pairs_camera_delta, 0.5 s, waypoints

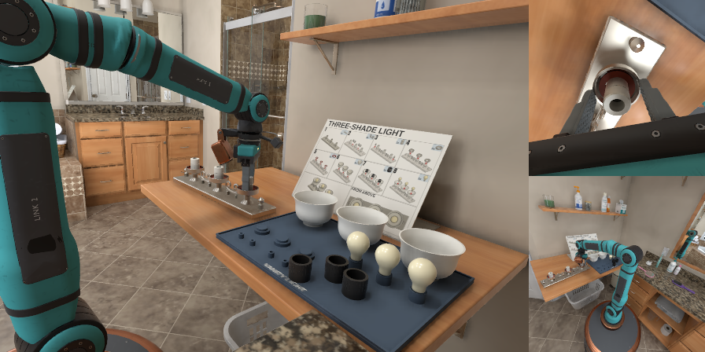R -49 22 959, -5 96 26, -15 25 -96, 61. Base. Camera 1156, 5 -96 -26

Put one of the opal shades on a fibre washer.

position x=+32 y=-32 z=-29 rotation rx=+0.1 ry=+0.0 rz=+0.0
